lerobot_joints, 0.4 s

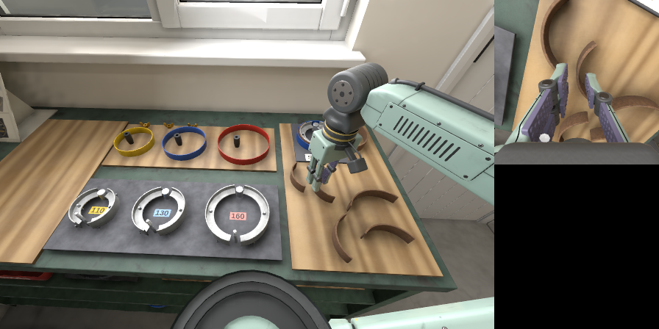R joints 90 107 -78 123 111 -91 12, 574 -165 66, 0 0 -100, 38 -93 0, 22. Torso joints 563. Base. Camera 235 3 491, 67 3 -74, 4 -100 0
{"j1.pos": 90.2, "j2.pos": 106.8, "j3.pos": -77.6, "j4.pos": 122.9, "j5.pos": 110.7, "j6.pos": -90.9, "j7.pos": 12.4, "grip.pos": 18, "t1.pos": 563.2, "forward.pos": 0.0, "left.pos": 0.0, "turn_left.pos": 0.0}

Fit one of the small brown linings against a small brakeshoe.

{"j1.pos": 90.5, "j2.pos": 105.3, "j3.pos": -79.6, "j4.pos": 123.9, "j5.pos": 108.4, "j6.pos": -89.9, "j7.pos": 12.6, "grip.pos": 18, "t1.pos": 563.2, "forward.pos": 0.0, "left.pos": 0.2, "turn_left.pos": 0.0}
